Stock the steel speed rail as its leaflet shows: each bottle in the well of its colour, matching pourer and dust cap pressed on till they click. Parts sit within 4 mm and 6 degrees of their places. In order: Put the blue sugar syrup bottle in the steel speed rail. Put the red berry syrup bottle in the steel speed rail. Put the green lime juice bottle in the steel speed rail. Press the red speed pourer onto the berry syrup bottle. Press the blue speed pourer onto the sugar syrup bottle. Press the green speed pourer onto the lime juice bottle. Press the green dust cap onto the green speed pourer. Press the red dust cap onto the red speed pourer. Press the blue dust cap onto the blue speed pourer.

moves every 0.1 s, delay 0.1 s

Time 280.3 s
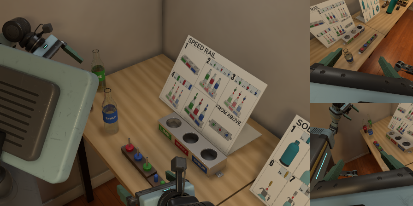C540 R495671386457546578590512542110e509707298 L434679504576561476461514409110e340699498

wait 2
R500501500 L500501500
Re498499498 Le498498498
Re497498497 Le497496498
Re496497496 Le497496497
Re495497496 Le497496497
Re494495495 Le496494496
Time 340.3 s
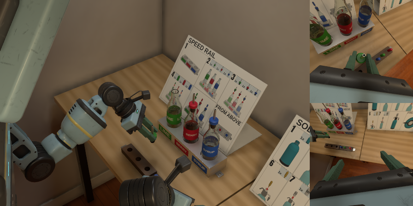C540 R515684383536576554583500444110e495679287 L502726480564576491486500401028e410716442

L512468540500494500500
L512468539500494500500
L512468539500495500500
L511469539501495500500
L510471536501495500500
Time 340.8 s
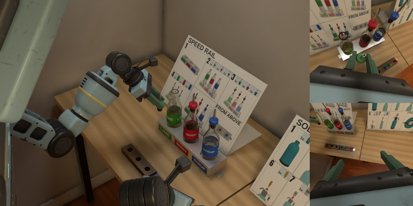C540 R515684383536576554583500444110e495679287 L509708502564577497496500400028e424707457

L509475531500496500500
L507482522
L504489513500499500500
hold
L500498501
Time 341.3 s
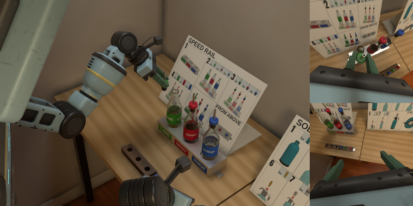C540 R515684384536576554583500444110e495679287 L512698514564577500501500400028e432697467

hold
hold
hold
L508500500
L516501500
L520501501
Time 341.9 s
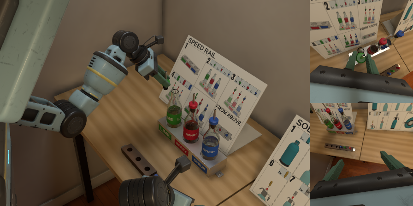C540 R515684383536576554583500444110e495679287 L515698514564577500500500400028e433696467

L519502501
L514504501
L507506501
L503509500
L501511500
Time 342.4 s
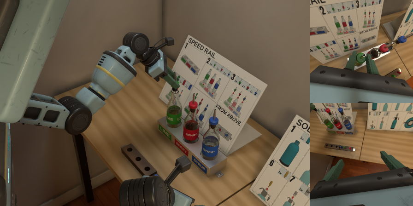C540 R515684383536576554583500444110e495679287 L522700515564577500500500400028e437693467

L500508500
hold
hold
hold
L500506500e495503501
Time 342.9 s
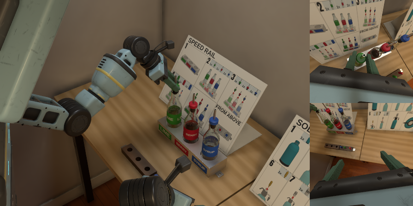C540 R515684383536576554583500444110e495679287 L522703514564577500501500400028e436694466

L500512500
L499513500
L500510500
L500512500
L500516500
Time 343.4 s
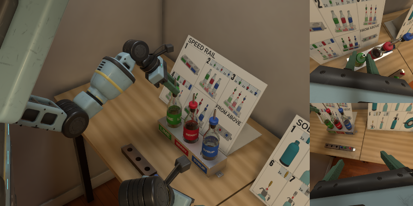C540 R515683383536576554583500444110e495679287 L522706514565576501501500400028e435695466

hold
hold
L500509501
L500503500
L500502501
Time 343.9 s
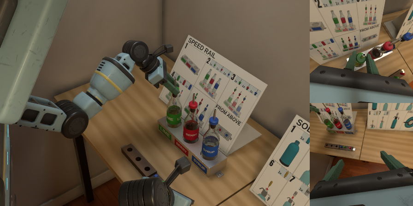C540 R515684383536577554583500444110e495679287 L522707514565576500501500400028e435695466

L500501500500499501514
hold
L500501500500500501500
hold
L499500500
